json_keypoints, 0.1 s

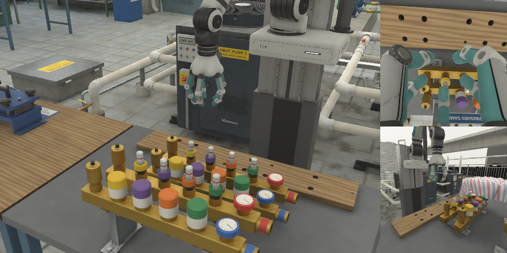R 507 -116 237, 1 1 -100, 77 64 1, 53, tips 0 -34 146, 33 -11 147, 20 28 146, -20 28 147, -33 -11 147. Base. Camera 1520 390 712, -78 -43 -45, -49 87 0
{"arm": {"points": [505.7, -116.6, 357.2, 478.9, -139.0, 236.7, 535.0, -92.4, 237.6], "thumb": [0.0, -34.5, 146.4], "index": [33.0, -10.6, 146.7], "middle": [20.4, 28.1, 146.3], "ring": [-20.2, 27.6, 146.5], "little": [-32.5, -10.9, 146.6]}, "base": [0.0, 0.0, 0.000]}

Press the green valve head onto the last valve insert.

{"arm": {"points": [475.2, -146.6, 348.4, 447.0, -169.0, 228.3, 504.8, -124.3, 228.6], "thumb": [0.0, -34.0, 146.4], "index": [32.9, -10.6, 146.7], "middle": [20.4, 28.0, 146.3], "ring": [-20.0, 27.6, 146.6], "little": [-33.2, -11.2, 146.1]}, "base": [-0.1, 0.0, 0.000]}
